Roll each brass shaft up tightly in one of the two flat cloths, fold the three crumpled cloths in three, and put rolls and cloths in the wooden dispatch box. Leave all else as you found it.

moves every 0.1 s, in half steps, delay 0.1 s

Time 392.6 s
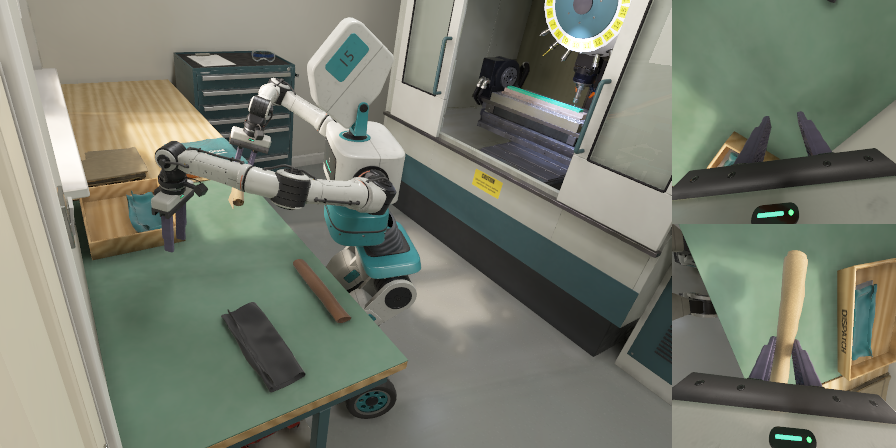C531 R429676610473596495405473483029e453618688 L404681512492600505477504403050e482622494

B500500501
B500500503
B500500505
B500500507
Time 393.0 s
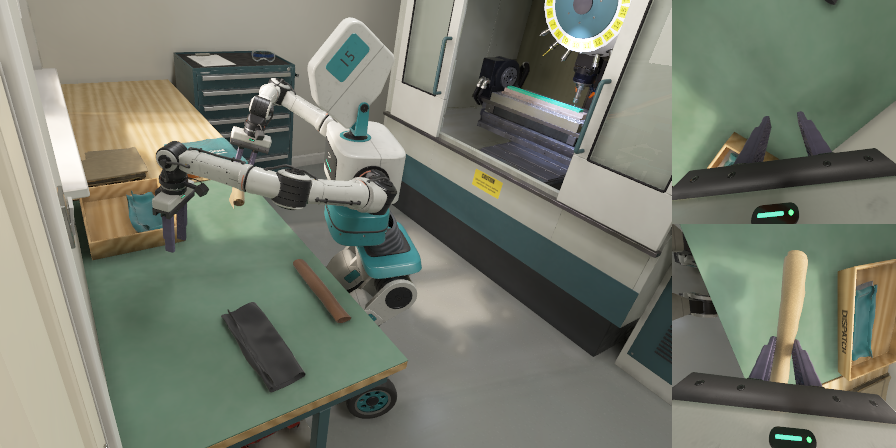C531 R429676609473596495405473483029e453618687 L404681512492600505478504403050e483622493

B500500509
B500500511
B500500513
B500500514
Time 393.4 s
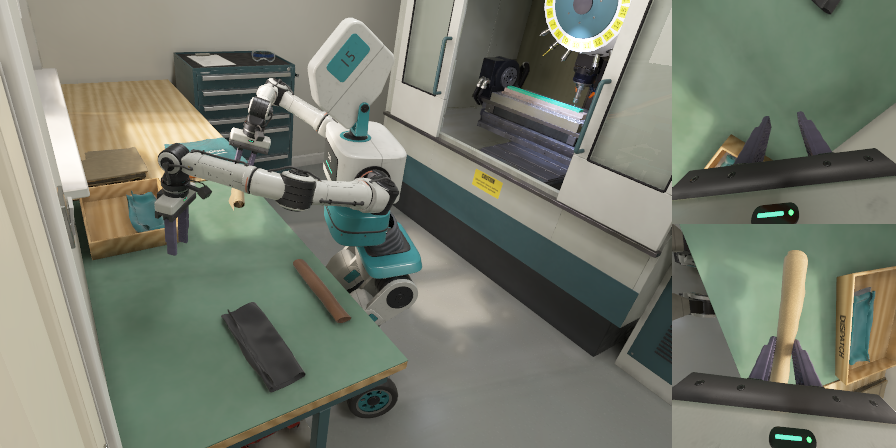C531 R429676606473596494406473480029e450618685 L407681508492600505480504402050e486622492

B500500515
B500500516
B500500516
B500500516
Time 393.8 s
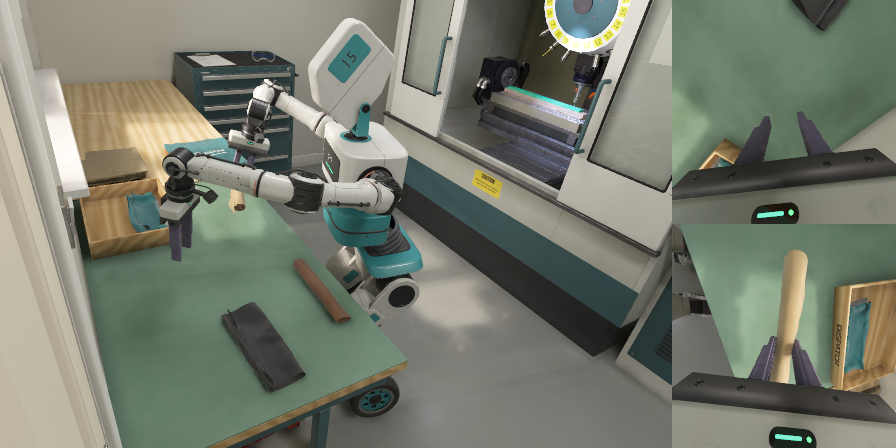C531 R429676601474596493407473476029e447618680 L411681502492600505485504401050e491622489

B500500516
B500500516
B500500515
B500500514
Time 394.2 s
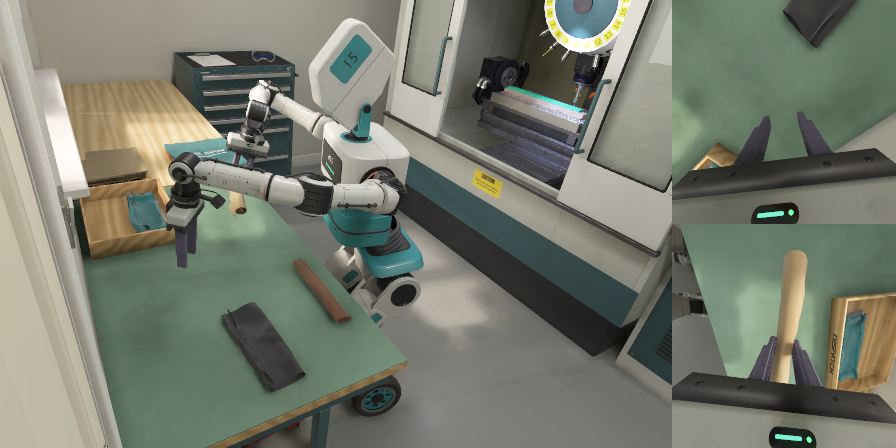C531 R429676595474596492408473471029e443618676 L416681495492600504490504401050e496622487

B500500513
B500500511
B500500509
B500500507
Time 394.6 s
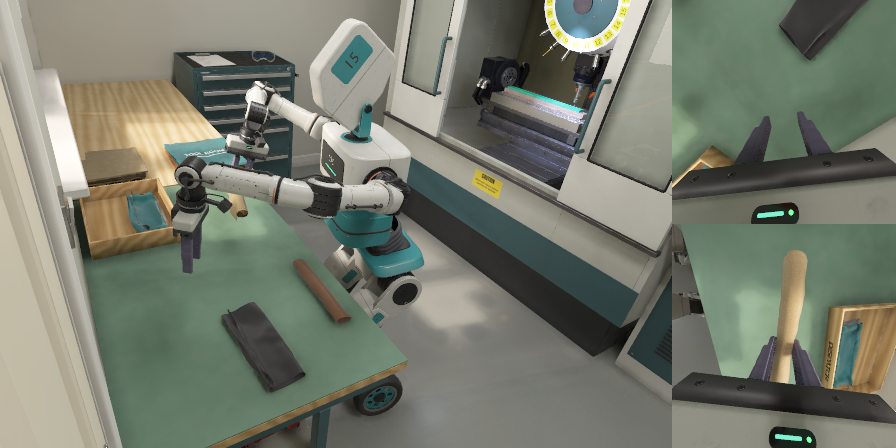C531 R430676591474596491410473467029e440618671 L421681490491600504494504400050e501622485

B500500505
B500500503
hold
B500500502
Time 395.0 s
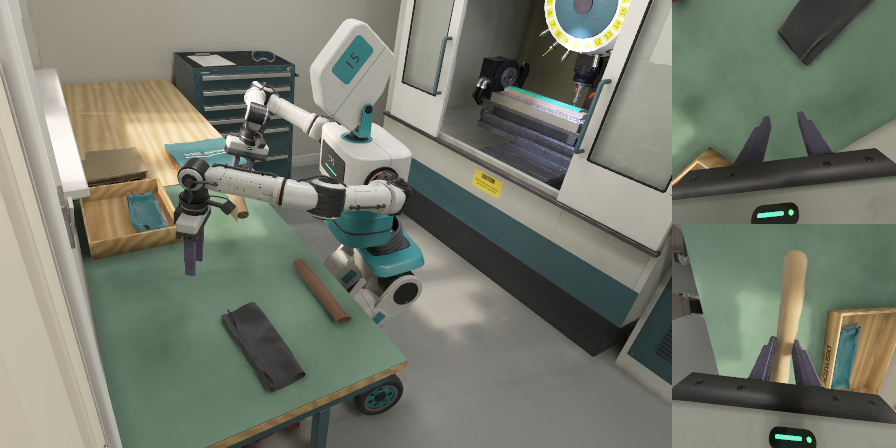C531 R430676589474596490410473466029e439618670 L422681488491600504496504400050e503622484

B500500504
B500500507
B500500509
B500500511
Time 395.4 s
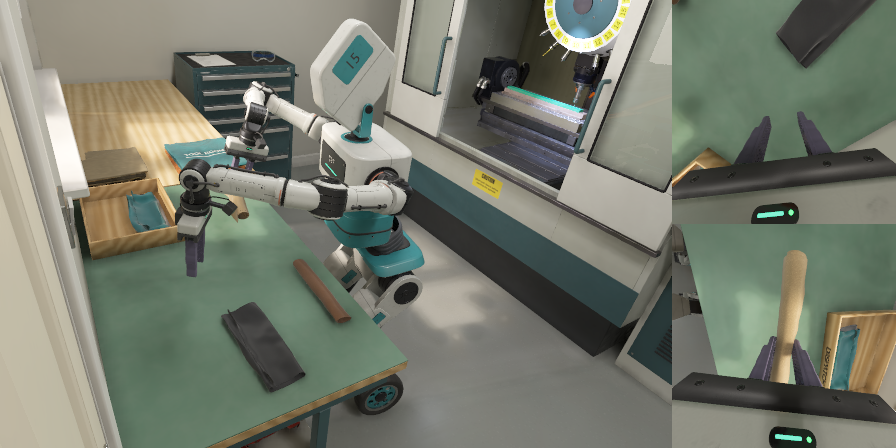C531 R430676587475596490410473465029e438618668 L424681487491600504497504400050e504622484

B500500513
B500500514
B500500515
B500500516
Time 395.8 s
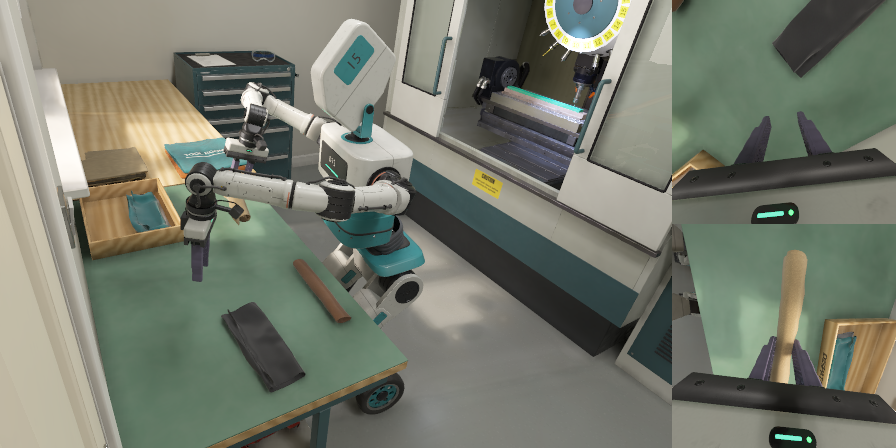C531 R431676583475596489412473461029e435618664 L428681482491600503501504400050e509622483

B500500516
B500500516
B500500516
B500500516
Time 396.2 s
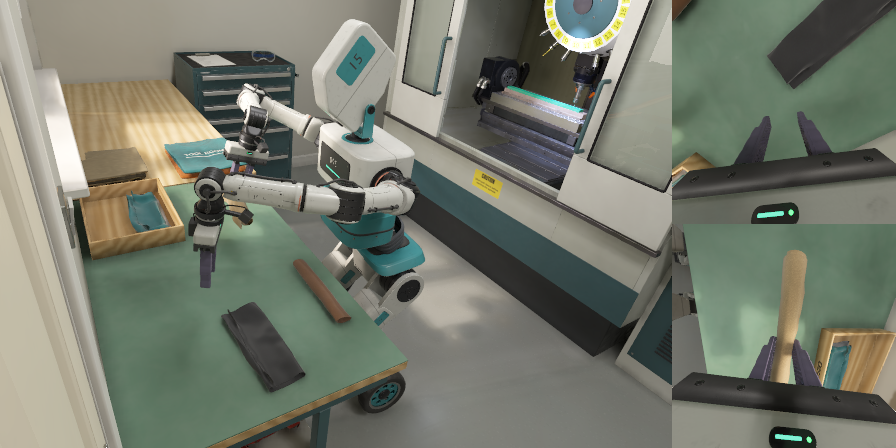C531 R432676577476596488414473457029e432618659 L434681477491600503506504400050e515622481

B500500515
B500500513
B500500511
B500500509
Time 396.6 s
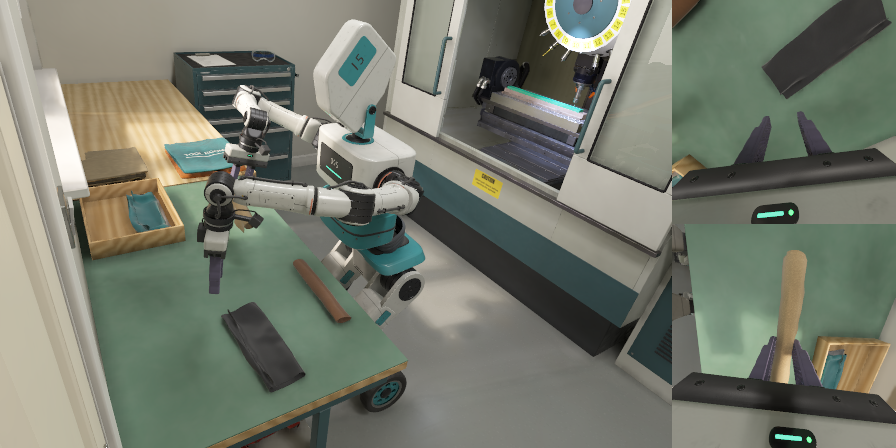C531 R433676572476596487416473453029e430618654 L440681472491600503510504401050e521622480

B500500508
B500500506
hold
hold
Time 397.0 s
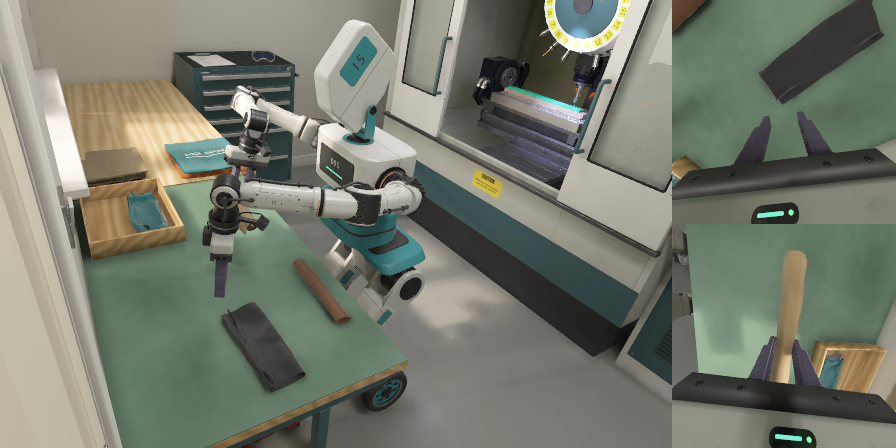C531 R434676570477596486417473451029e428618651 L444681469491600502513504401050e524622479

B500500502
B500500505
B500500507
B500500509
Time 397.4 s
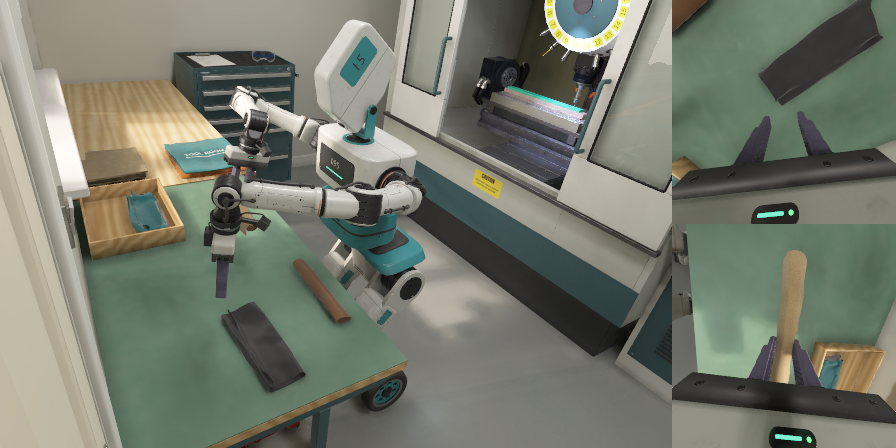C531 R434676569477596486418473450029e428618650 L445681469491600502514504401050e524622479

B500500511
B500500512
B500500514
B500500515
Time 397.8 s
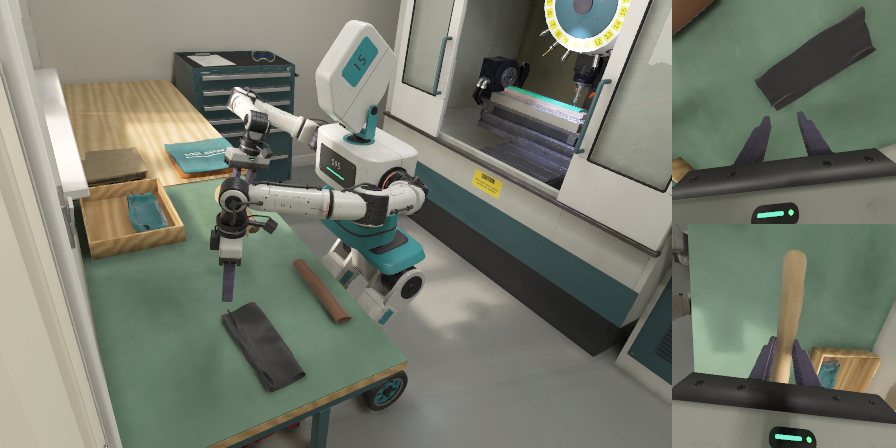C531 R435676565477596485419473448029e426618646 L449681465491600502517504402050e528622479

B500500516
B500500516
B500500516
B500500516
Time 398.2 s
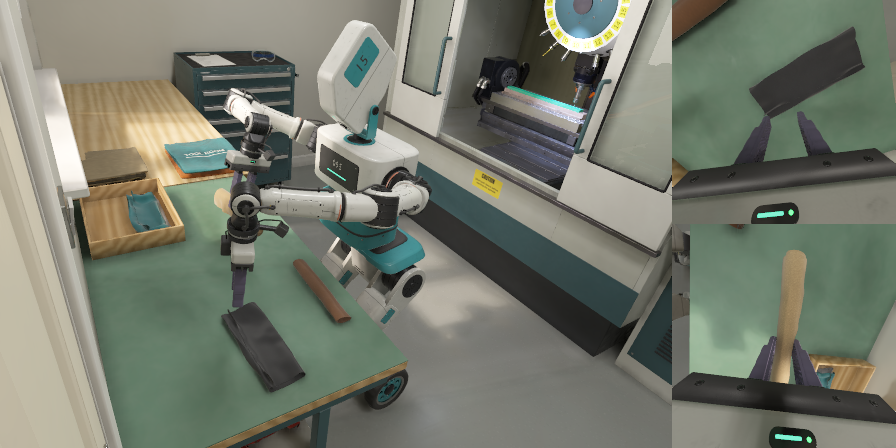C531 R437676560478596484422473444029e424618641 L456681461491600502522504402050e534622478

B500500516
B500500515
B500500513
B500500511
